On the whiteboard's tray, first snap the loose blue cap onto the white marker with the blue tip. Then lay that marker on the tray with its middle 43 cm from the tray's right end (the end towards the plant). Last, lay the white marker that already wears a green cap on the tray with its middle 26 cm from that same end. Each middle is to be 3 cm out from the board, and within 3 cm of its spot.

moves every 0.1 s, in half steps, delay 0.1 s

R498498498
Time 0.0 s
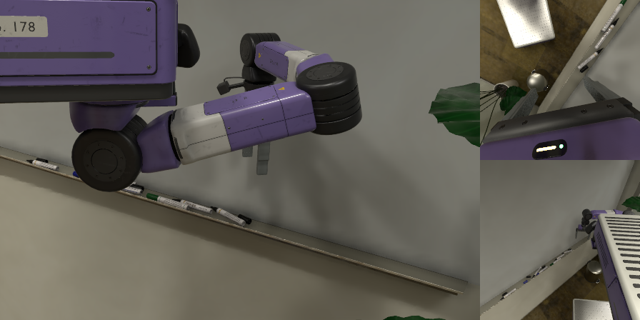C520 R514617575500600500473500596110e541554494

hold
R500500500e502496500
Re504490502
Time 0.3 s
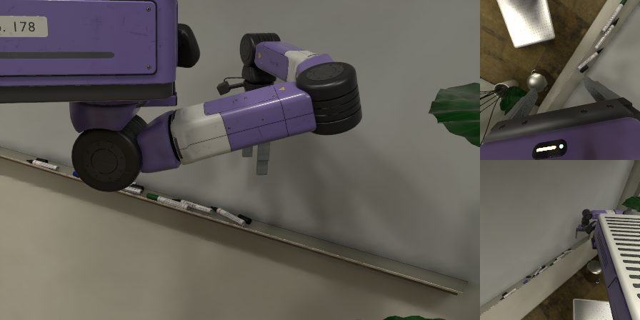C520 R514617575500600500473500596110e541554495

Re504486500
R498498498e504486500
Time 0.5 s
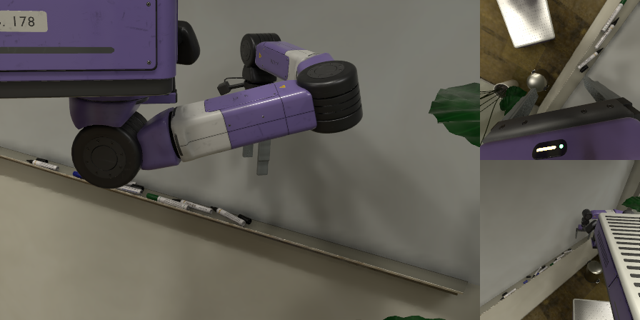C520 R514617575500600500473500596110e542552495

Re504486500
R498496500e504486500
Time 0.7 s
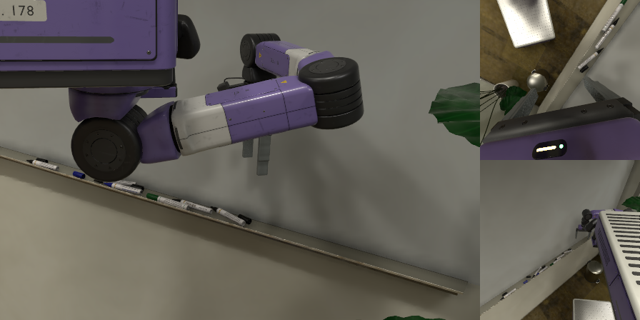C520 R514617575500600500473500596110e542551495

Re502492500
Re502496500
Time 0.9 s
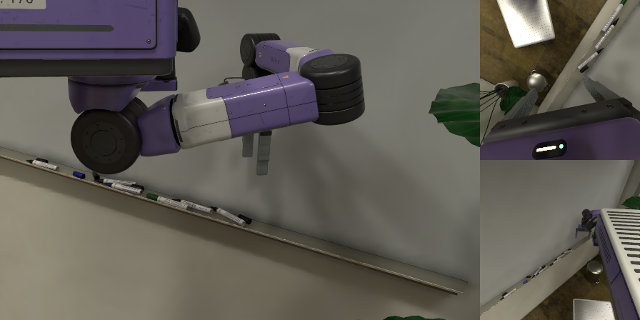C520 R514617575500600500473500596110e542550495

hold
hold
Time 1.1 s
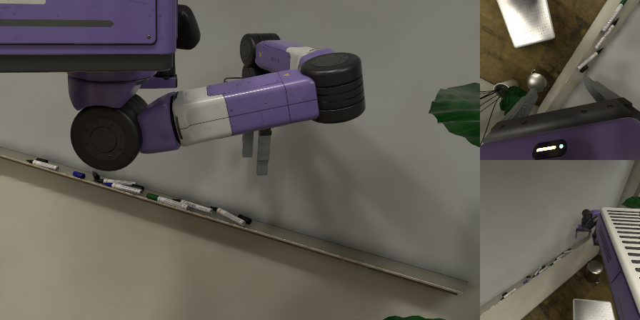C520 R514617575500600500473500596110e543550495

hold
hold
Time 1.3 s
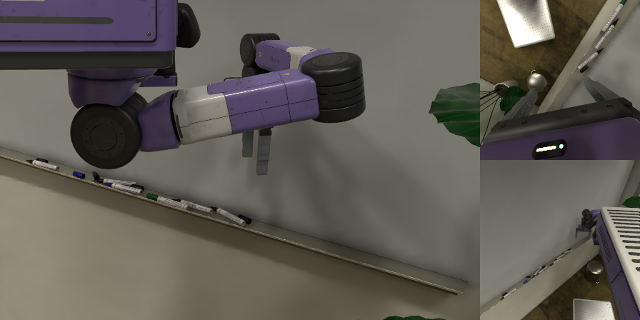C520 R514617575500600500473500596110e543550495

hold
R496498502
R486506511502500500500e504516510
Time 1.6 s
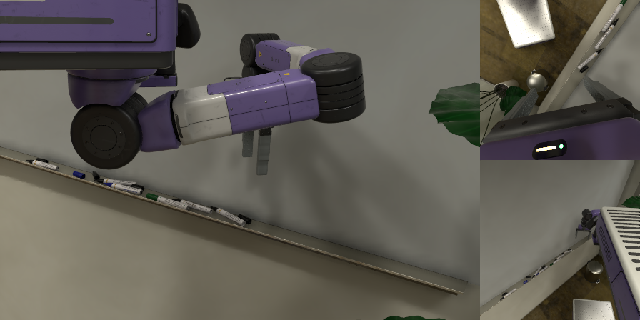C520 R514617575500600500473500596110e543550495

R469516525506498500500e505536528
R452524540508498500500e506554544
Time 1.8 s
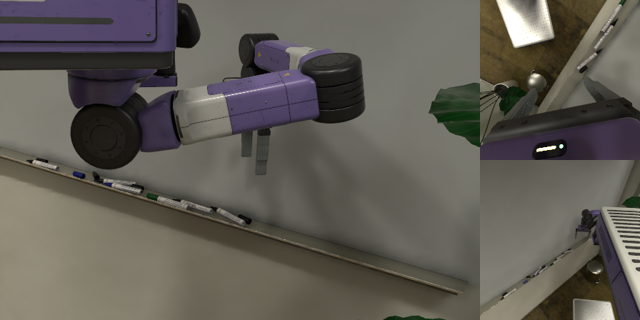C520 R512618577500600501473499596110e543553498

R436530552510498500500e504568560
R420534557514498503500e497576568
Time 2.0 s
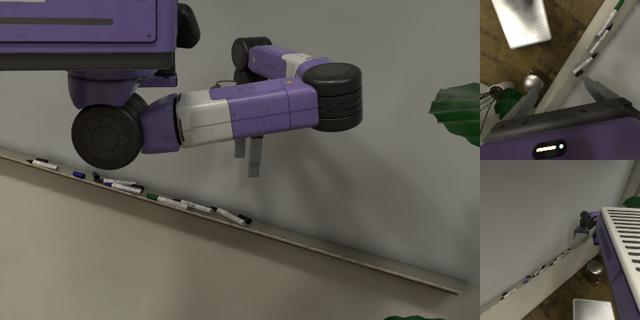C520 R506621582500600504472496596110e544561505

R404536560516500505500
R394536560518500509500
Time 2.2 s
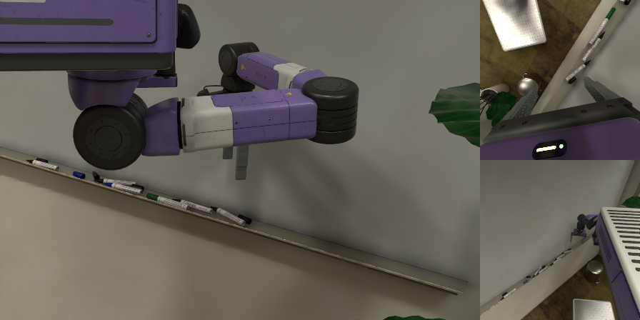C520 R497626589498600510472490596110e543567513

R386532556518502511500e473616579
R386528548516504511500e465636579
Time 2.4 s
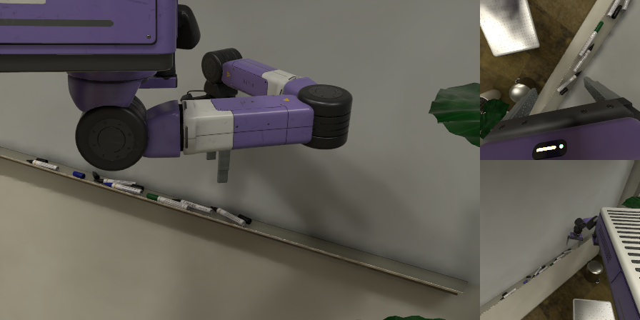C520 R485630596495599516473484595110e540578521

R390524538516504513500e459602564
R403518526514504513500e462570551
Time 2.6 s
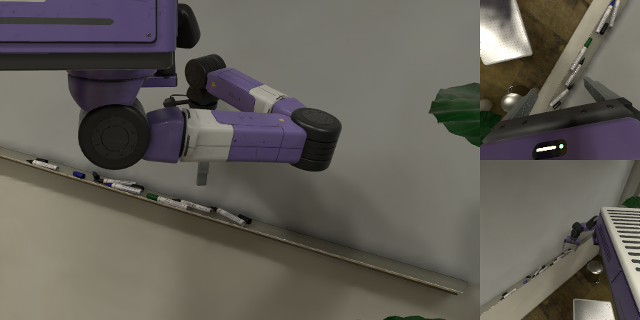C520 R473633601491597521475477594110e536589529

R421512517510504510500e466558539
R444506510506502508500e475544525
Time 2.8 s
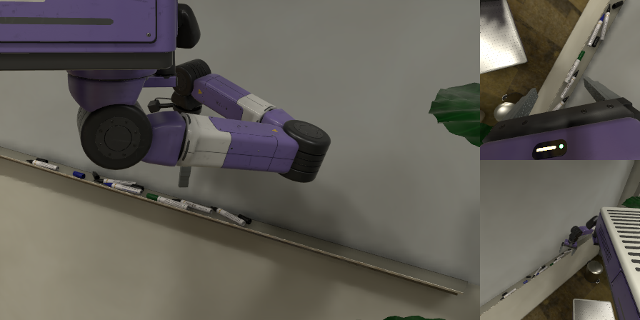C520 R463635604487596526478472593110e532596534

R468502505504500504500e485524513
hold
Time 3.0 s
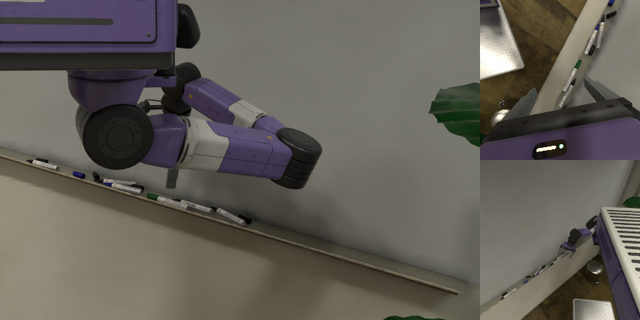C520 R457636605485595527479470593110e530599536

hold
hold
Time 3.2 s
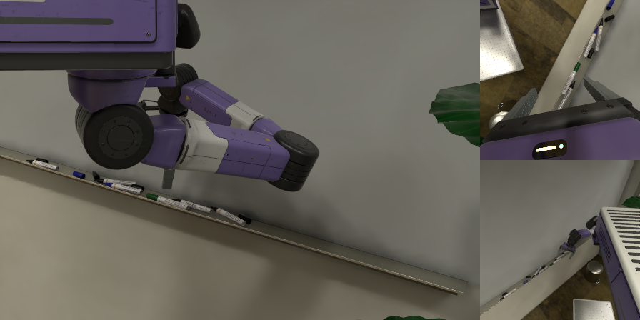C520 R457636605485595528479469593110e530599536

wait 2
R498494496
hold
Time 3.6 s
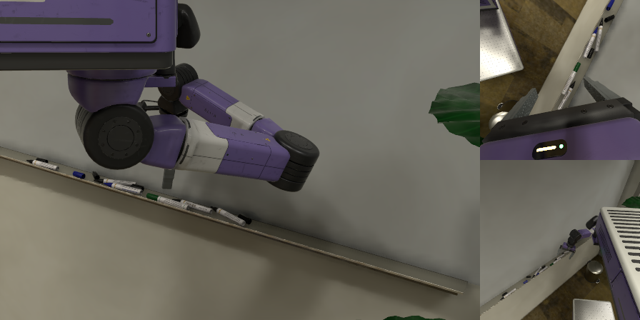C520 R457636605485595528479469593110e530599536

hold
R498500502500502500460
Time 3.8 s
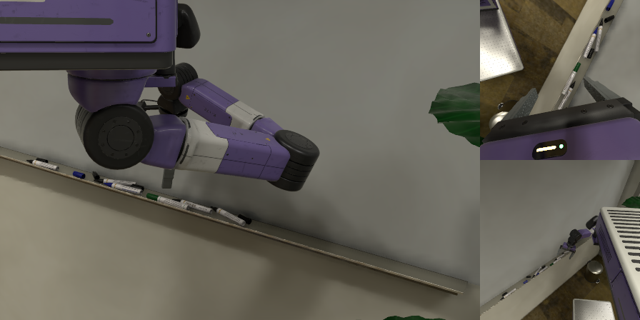C520 R457636605485595528479469593110e530598536

R483506517500510500460
R465514535498518498460
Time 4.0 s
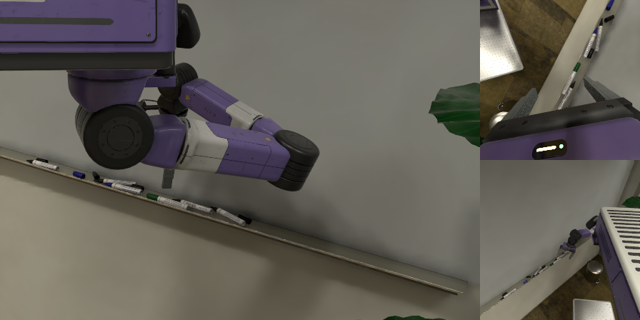C520 R456636605485595528481469593095e529599538

R450522552498526496471
R440528562498532496500
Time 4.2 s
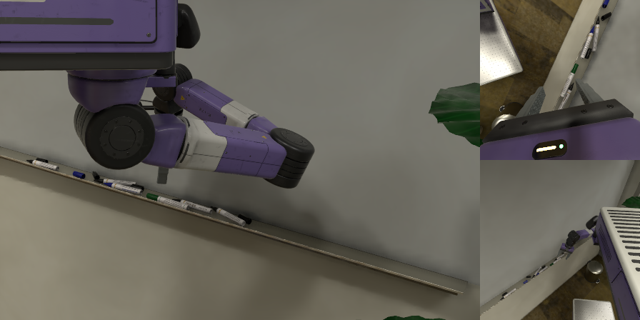C520 R452638610489595528488471595064e524598546

R436530564496534496500
R435528566496536496500e419506581
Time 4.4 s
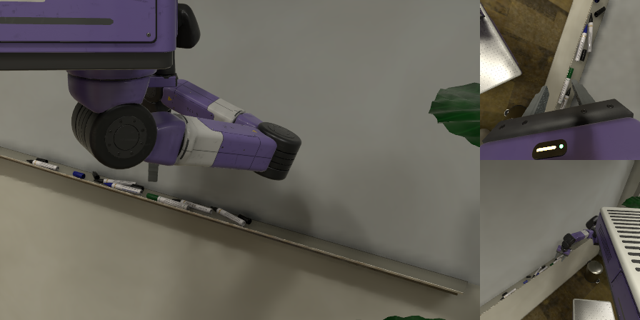C520 R445642618493596528500472596055e516598556

R437528566498536496500e415508573
R436530564498534496500e411504567
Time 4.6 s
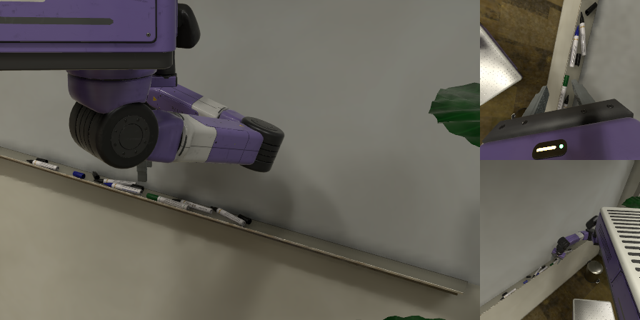C520 R438645625498597526512474596055e507599564

R436530564498534496500e408500562
R438528564498534496500e406500554
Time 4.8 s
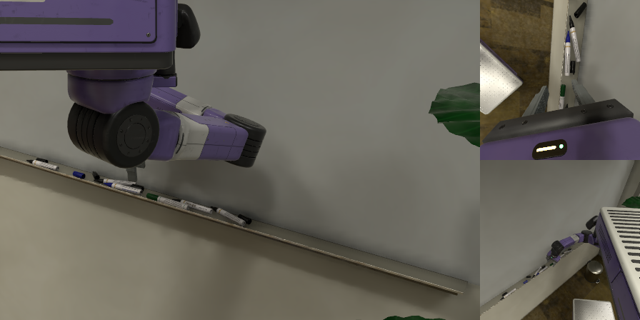C520 R431649632503597525524475594055e496599571

R448522554500528496500
R460516541500522498500
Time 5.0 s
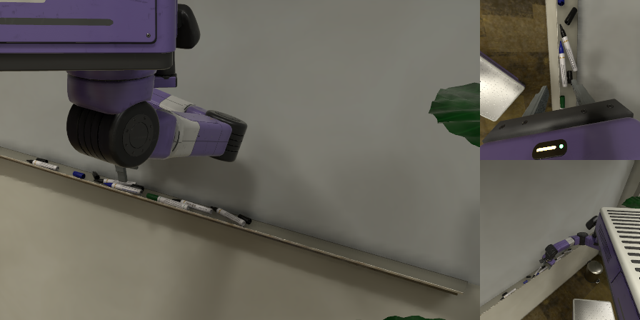C520 R425652639508597522535476591055e487598576

R477506521
R492500506502504500500
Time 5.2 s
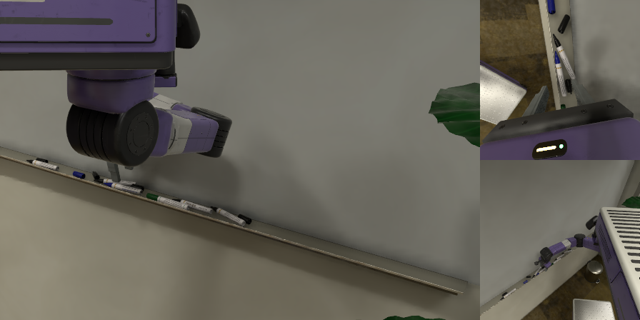C520 R421654643510597521541477588055e482598578

R500496500
hold
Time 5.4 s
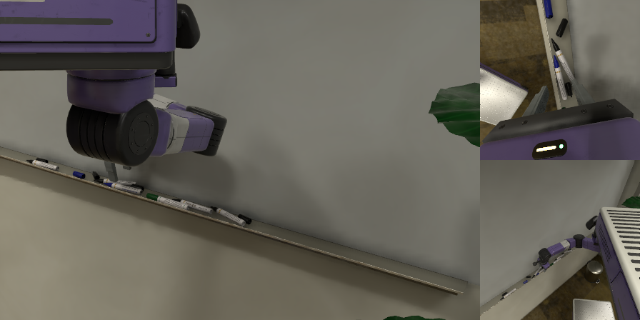C520 R421654643510597522542476588055e482598578

hold
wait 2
R502496498
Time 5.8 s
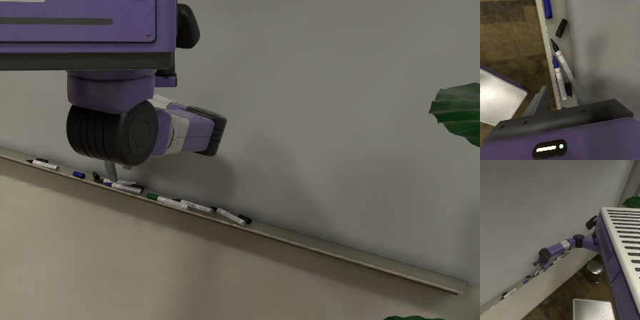C520 R421654644510597522542476588055e482598578

hold
hold
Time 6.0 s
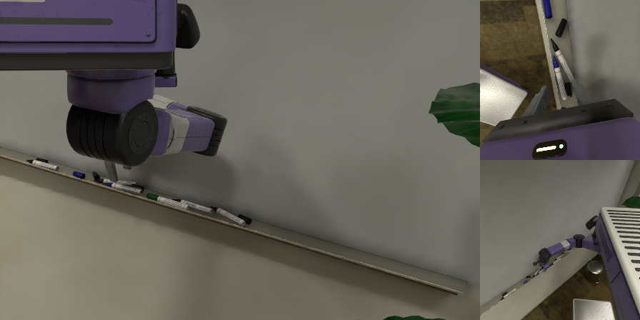C520 R421654644510597522542476587055e482598578

hold
R502514504496500502466
R502528510492498504500
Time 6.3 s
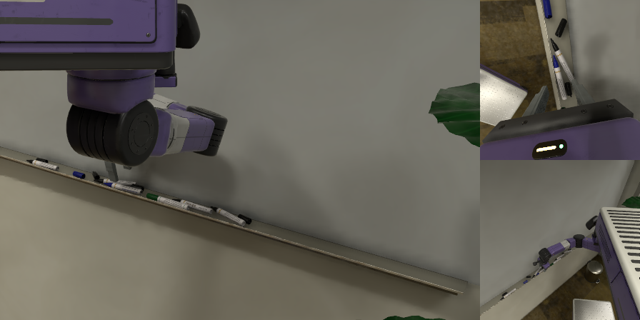C520 R421654644510597522542476588055e482598578

R502534510490498504500
R500532508492500504500
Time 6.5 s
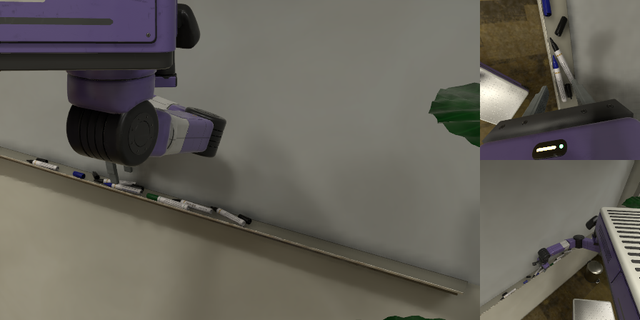C520 R421658645508598518542480589039e480599578

R500528506496500502500
R502522504
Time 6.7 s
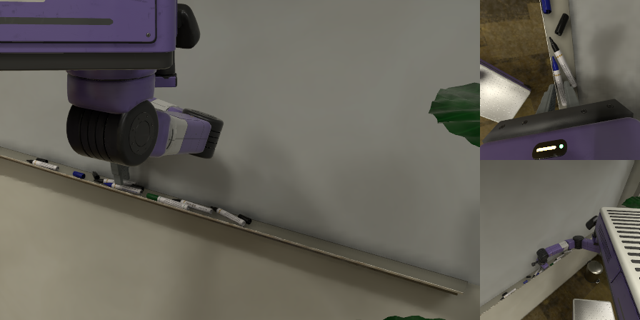C520 R421662646507599515542483589021e479600579

R502518502
R502514500
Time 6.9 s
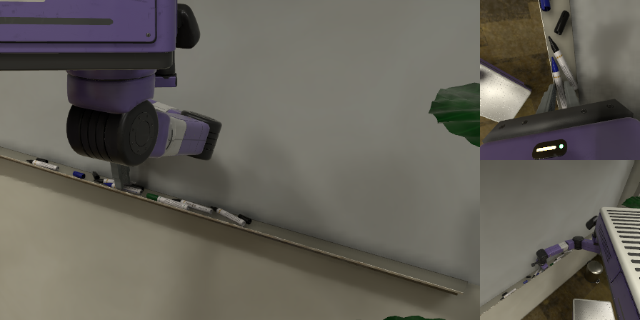C520 R421665647507599515542483589021e479601578

R500508500
hold
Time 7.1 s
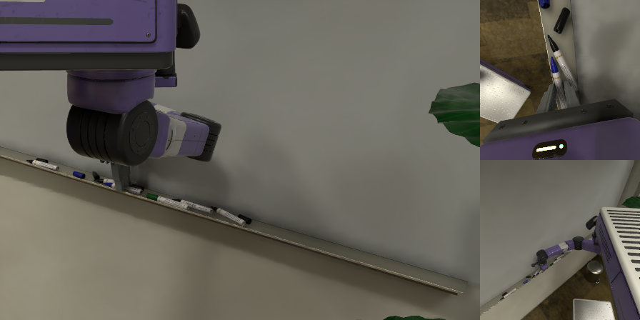C520 R422666647507599515542483589022e479602578

hold
R500500498500500500478
hold
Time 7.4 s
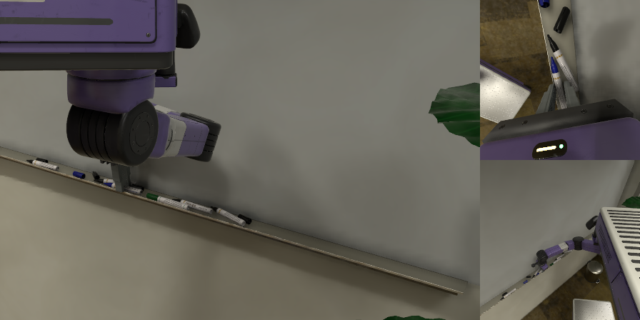C520 R422666647507599515542484589022e479602578

hold
hold
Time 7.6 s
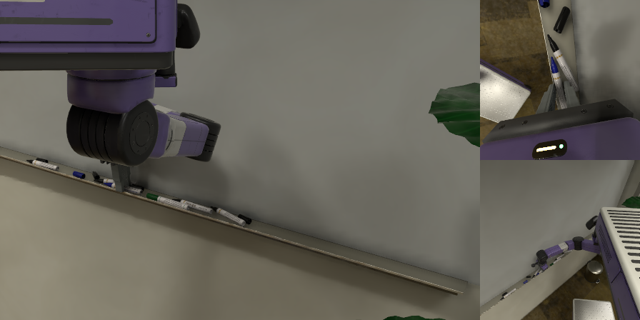C520 R422666647507599514542484589015e478602578

hold
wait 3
R498474498
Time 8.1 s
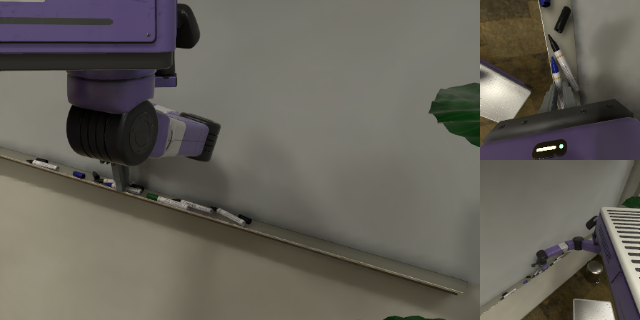C520 R422666647507599514542484589014e478602578

R492454498504500496500
R480456505509502486500
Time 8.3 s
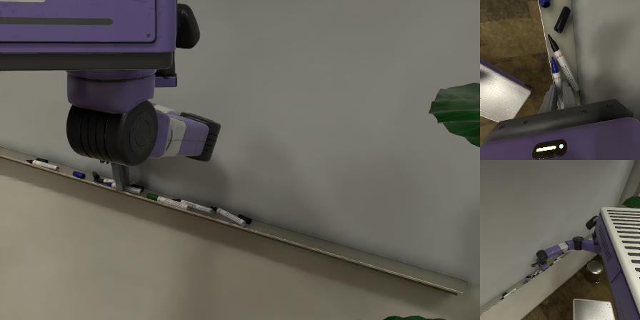C520 R421663647508599515542483589014e479599579

R467472515513504476500
R461482521517506471500
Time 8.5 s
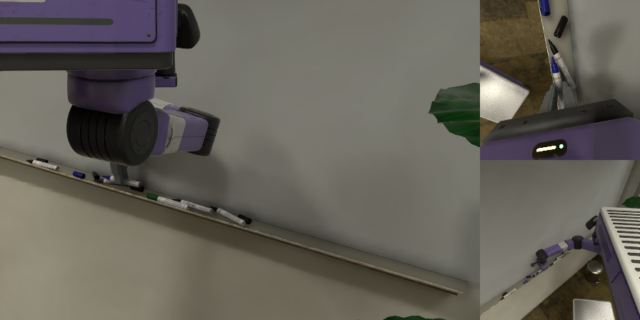C520 R418660648514597519541477588014e473596582

R459486522517506469500e411482521
R459488522517506469500
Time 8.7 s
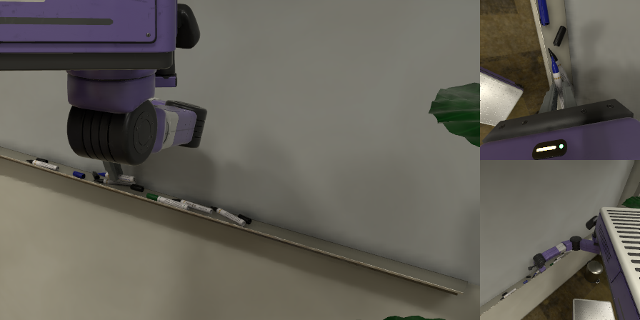C520 R414658651526594524540467585014e463594584

R459494520515506473500
R465506517509502478500
